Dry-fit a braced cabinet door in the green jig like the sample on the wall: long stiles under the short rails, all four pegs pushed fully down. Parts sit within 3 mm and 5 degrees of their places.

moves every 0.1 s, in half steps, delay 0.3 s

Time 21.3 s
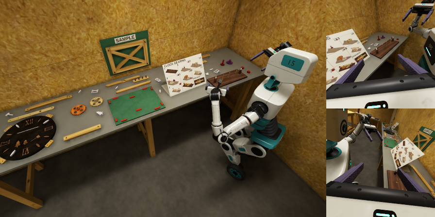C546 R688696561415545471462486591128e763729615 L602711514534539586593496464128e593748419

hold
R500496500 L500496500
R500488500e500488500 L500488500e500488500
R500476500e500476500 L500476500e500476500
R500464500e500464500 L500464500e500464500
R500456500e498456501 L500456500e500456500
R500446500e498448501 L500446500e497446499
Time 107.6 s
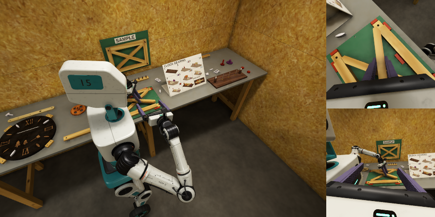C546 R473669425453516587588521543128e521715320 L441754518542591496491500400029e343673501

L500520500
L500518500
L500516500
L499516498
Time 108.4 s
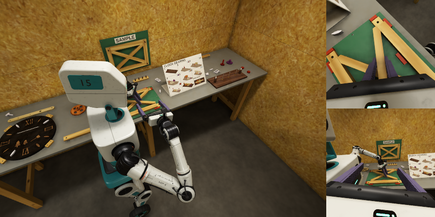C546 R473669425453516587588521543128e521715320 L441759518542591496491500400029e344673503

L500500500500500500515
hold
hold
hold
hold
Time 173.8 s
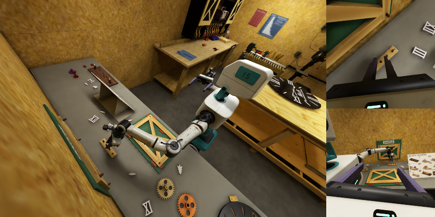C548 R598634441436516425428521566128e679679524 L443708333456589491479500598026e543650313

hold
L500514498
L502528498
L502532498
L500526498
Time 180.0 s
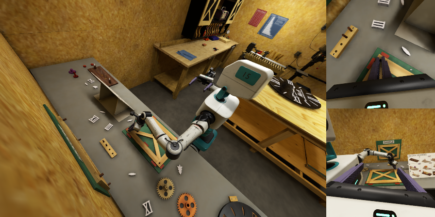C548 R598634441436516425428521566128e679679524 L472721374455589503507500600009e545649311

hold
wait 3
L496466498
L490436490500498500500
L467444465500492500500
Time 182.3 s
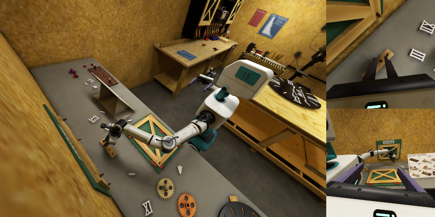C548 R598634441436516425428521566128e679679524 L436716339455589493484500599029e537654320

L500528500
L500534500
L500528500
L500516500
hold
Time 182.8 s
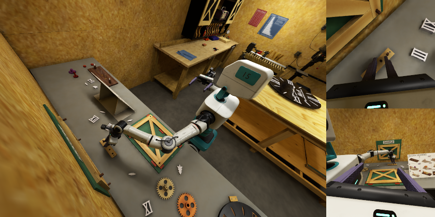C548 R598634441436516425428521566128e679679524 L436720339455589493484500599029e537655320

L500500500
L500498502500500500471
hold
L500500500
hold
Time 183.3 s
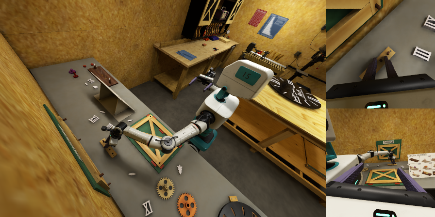C548 R598634441436516425428521566128e679679524 L436723339455589493484500599029e537656320

hold
hold
hold
hold
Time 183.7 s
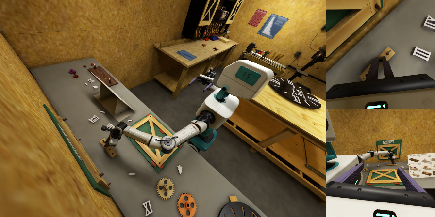C548 R598634441436516425428521566128e679679524 L436722339455589493484500599009e537656321

L500468500
L504438504
L522434524500506500500
L543448547500512500500
L559470563500516500500
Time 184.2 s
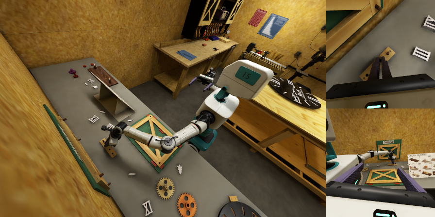C548 R597634441436516425428521566128e679679524 L436720339455589493485500599009e537655320

L567492573502518498500
L572502575502520498500
L574502575500520498500
L574502577500520498500
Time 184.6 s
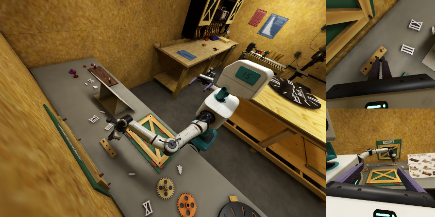C548 R598634441436516425428521566128e679679524 L444708348454589496492500600009e541651315

L572502577502520498500
L572502577502518498500
L574502577500518498500
L572502577500520498500
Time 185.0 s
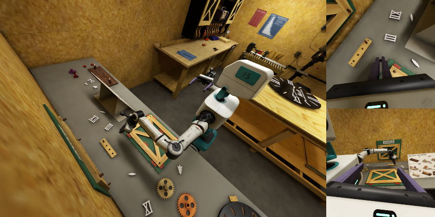C548 R598634441436516425428521566128e679679524 L460708364454589503507501600009e545648310

L572500575500520498500
L572500575502520498500
L572500575502520500500
L572500577500518500500
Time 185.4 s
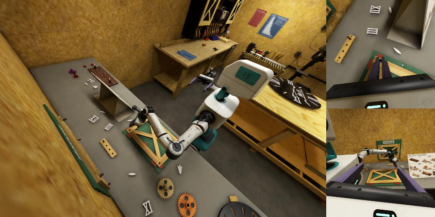C548 R598634441436516425428521566128e679679524 L476708381455589509521500598009e545648310

L572500575500518498500
L572500575500520498500
L572500575500520500500e469520545
L567504571500518500500
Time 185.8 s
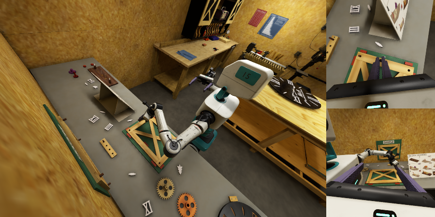C548 R598634441436516425428521566128e679679524 L492708397457589516535500594009e542651314

L559510561500516500500
L539526537500510498500
L516538516
L504528504
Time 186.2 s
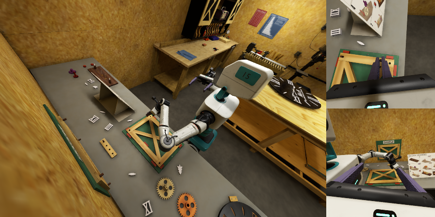C548 R598634441435516425428521566128e679679524 L507708413460589522548500588009e535656324

hold
hold
hold
L500502500
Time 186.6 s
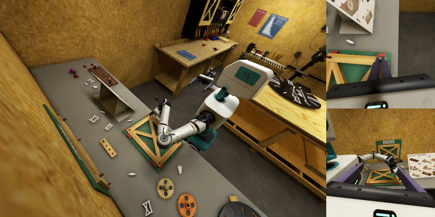C548 R598634441436516425428521566128e679679524 L513715419461589524552500586009e533660328

L500506500
L500512500
L500516500
hold
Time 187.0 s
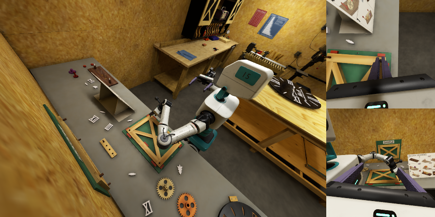C548 R598634441436516425428521566128e679679524 L513715418461589524552500586009e533660328

hold
L498504500
hold
hold
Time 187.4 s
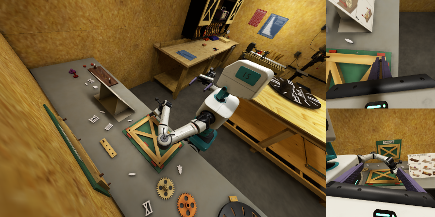C548 R598634441436516425428521566128e679679524 L513717418461589524552500586009e533660328

L500500500
L500504500
L500510500
L500514500
L500516500
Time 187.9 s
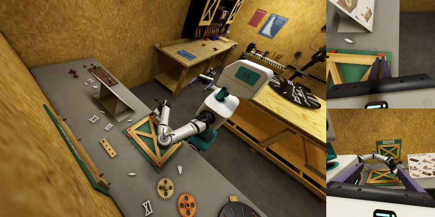C548 R598634441436516425428521566128e679679524 L513717418461589524552500586009e533660328

L500516500
hold
hold
hold
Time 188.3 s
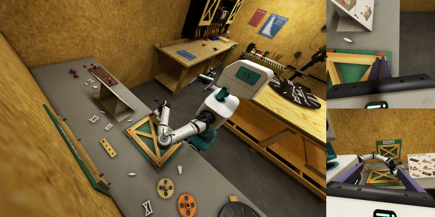C548 R598634441436516425428521566128e679679524 L513720418461589524552500586009e534661328

hold
L500502500500500500517
hold
hold
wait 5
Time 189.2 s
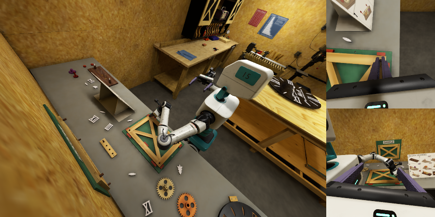C548 R598634441436516425428521566128e679679524 L513721418461589524552500586009e534661328

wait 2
L498464498
L490436490500498500500
L461446467500492500500
L433472445500486500500
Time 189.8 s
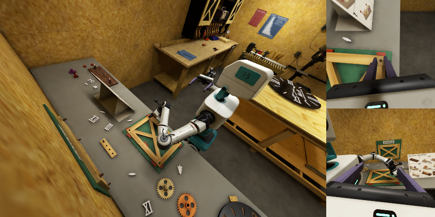C548 R598634441436516425428521566128e679679524 L513721418461589524552500586026e534661328

L419488432500482500500
L419496430500482500500
L419500430500482500500
L417498428500480500500
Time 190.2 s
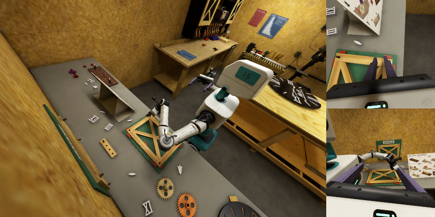C548 R598634441436516425428521566128e679679524 L505710412460589521547500588026e536656322

L417498428500480502500
L419498430500482502500
L419498430500482500500
L419498428498482500500
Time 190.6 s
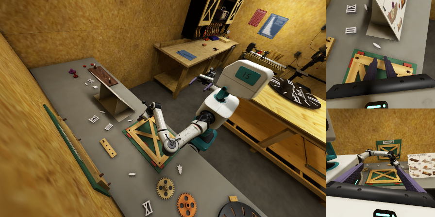C548 R598634441436516425428521566128e679679524 L487710396458589516534499594026e541652315

L419500430498482502500
L419500430500482502503
L419498430500480502500
L419498430500480502500
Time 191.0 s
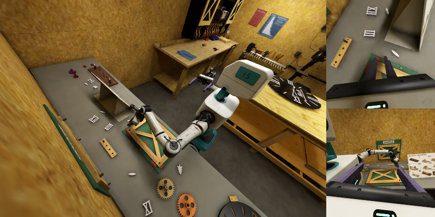C548 R598634441435516425428521566128e679679524 L468709380456589509520500598026e542650313

L419498430498482502500e477512528
L417498432498482502500e473508537
L417498432500482502500e469512547
L423502434500482502500
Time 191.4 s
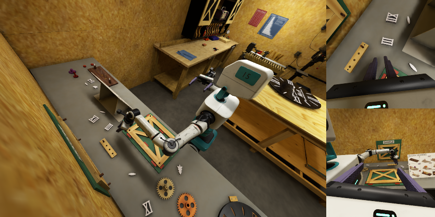C548 R598634441435516425428521567128e679679524 L450709364455589503506499600029e540653317

L447526453498486502500
L470542477
L486532492498498502500
L496512498
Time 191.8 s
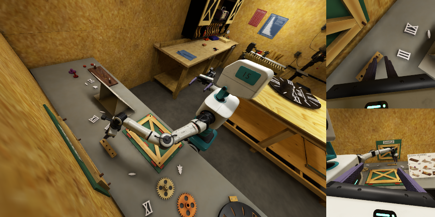C548 R598634441435516425428521567128e679679524 L433709349456590498492499600029e533655327

hold
hold
L500514502
L500528502
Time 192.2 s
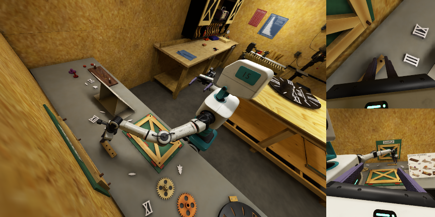C548 R598634441435516425428521566128e679679524 L428716346455589496489500599029e532658331

L500532500
L502528500
L500516500
L500506500
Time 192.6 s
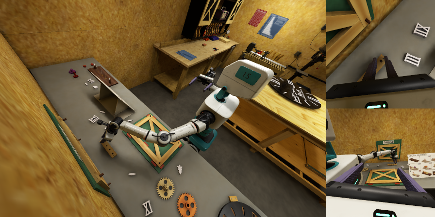C548 R598634441436516425428521566128e679679524 L429718346455589495489500599029e532658331

hold
L500500500500500500471
hold
hold
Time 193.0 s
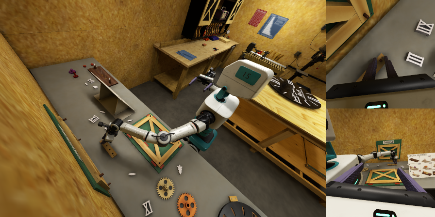C548 R598634441436516425428521566128e679679524 L429723346455589495489500599029e532660331

hold
hold
hold
hold
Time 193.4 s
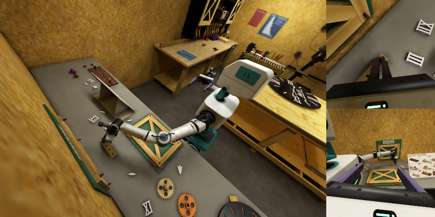C548 R598634441436516425428521566128e679679524 L429722346455589495489500599009e532660331

hold
L500466500
L504434504
L528432523500506500500
L551452545500512500500
L567474559500516500500
L577492566502518498500
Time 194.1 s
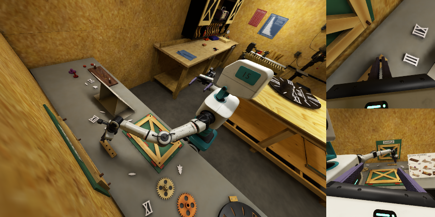C548 R598634441436516425428521566128e679679524 L430713347455589496490500599009e532657330

L581502568502518498500
L581504568500518498500
L581504570500518496500
L579502570502518496500
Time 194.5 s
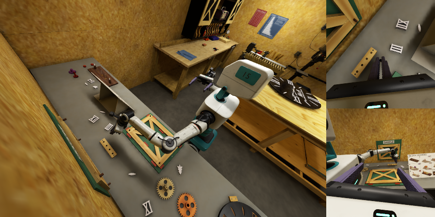C548 R598634441436516425428521566128e679679524 L445708360453588501502500600009e538653319

L579502570502518498500
L581502570500518498500
L581502570500518498500
L581502570500518498500
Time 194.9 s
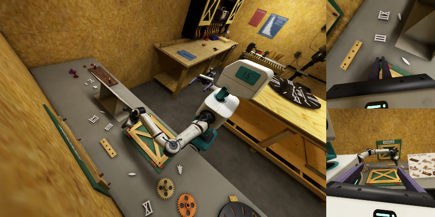C548 R598634441436516425428521566128e679679524 L462708375454589507515500599009e542650314

L579502570500518498500
L579500570502520498500
L581500570500520498500
L579500568500518500500
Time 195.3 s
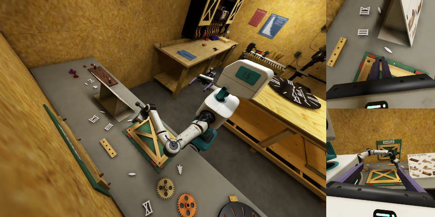C548 R598634441436516425428521566128e679679524 L480708390456589513528501596009e542650314

L579500568500518500500e477514530
L579500568500518498500
L573500565500516498500
L563502555500514500500
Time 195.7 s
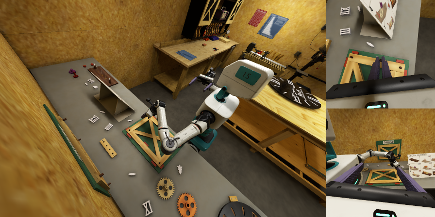C548 R598634441436516425428521566128e679679524 L496708404458589518540500592009e539654318

L537500531502508500500
L512500510
hold
hold
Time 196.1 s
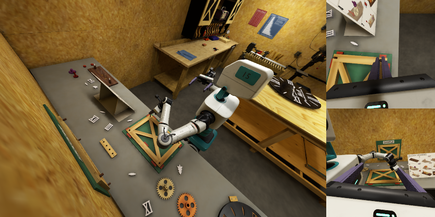C548 R598634441436516425428521566128e679679524 L513708418461589523552501585009e533658328

B499500500
B494500500
B485500500
B475500500
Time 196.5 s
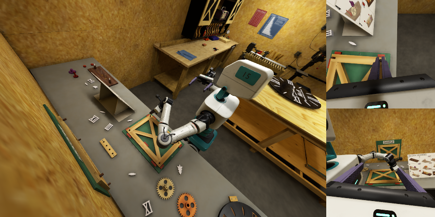C548 R598634441436516425428521566128e679679524 L513708419461589524552500585009e533658328

B464500500
B455500500
B448500500
B443500500
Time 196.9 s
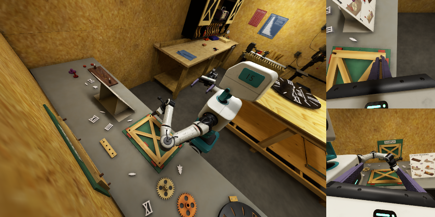C548 R603634436436516425428521566128e683679520 L519709413461589524552500585009e537658324

B438500499
B435500499
B433500500
B434500500
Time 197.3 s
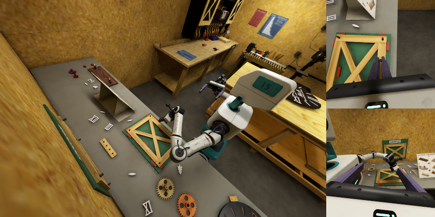C548 R621634420436516425428521566128e700679504 L536708397461589524552500585009e553658309

B437500500
B441500500
B446500500
B453500500
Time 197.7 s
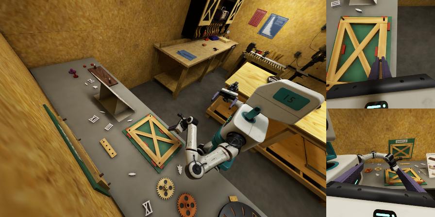C548 R642634399435516425428521567128e721679484 L558708377461589524552500585009e575658289

B461500500
B470500500
B480500500
B491500500
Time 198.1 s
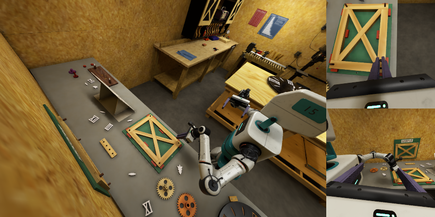C548 R659633384435516425428521567128e739679468 L575708361461589524552500585009e592658272

hold
hold
hold
hold
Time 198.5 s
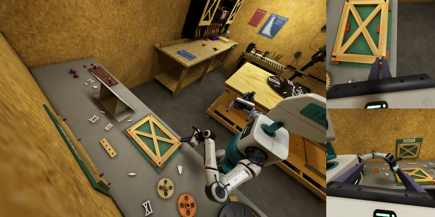C548 R665634379435516426429521567128e746679461 L580708356461589524552500585009e600658266

hold
hold
L496512502
L494524504
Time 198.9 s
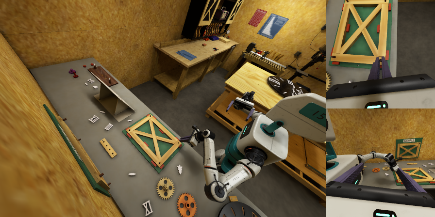C548 R664634379435516425428521567128e746679462 L580708356461589524552500585009e599658266

L496530502
L500526500
L502516500
L500504500
hold
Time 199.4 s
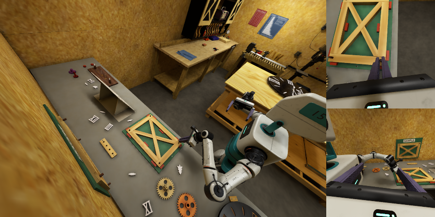C548 R664634379435516425428521567128e746679461 L579713357461589524552500585009e599660266

hold
hold
L500500500498500500500
L498500502
hold
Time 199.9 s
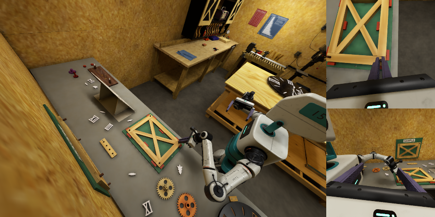C548 R664634379435516425428521567128e746679461 L579715357461589524552500585009e600660266

hold
hold
L500504500
L500510500
L500514500
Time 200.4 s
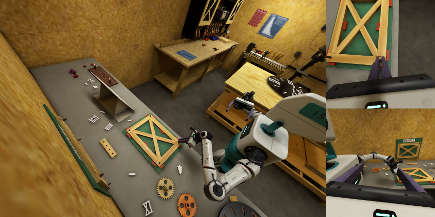C548 R664634379435516425428521567128e746679461 L579715357461589523552500585009e599660267

L500512500
hold
hold
hold
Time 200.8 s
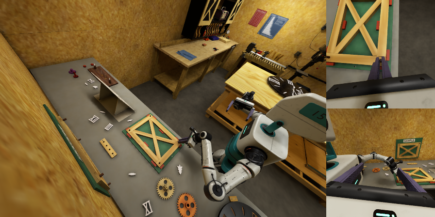C548 R664634379435516425428521567128e746679461 L579716357461589523552500585009e599661267

L500506500
L502506500
hold
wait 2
L500500500
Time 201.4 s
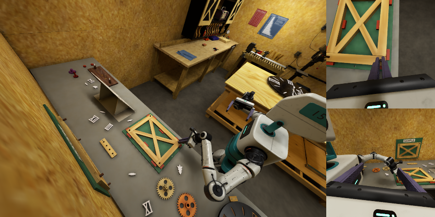C548 R664634379435516425428521567128e746679461 L579717357461589523552500585009e599661267

L498504502
L498510502
L500514500
L500510500
L500508500
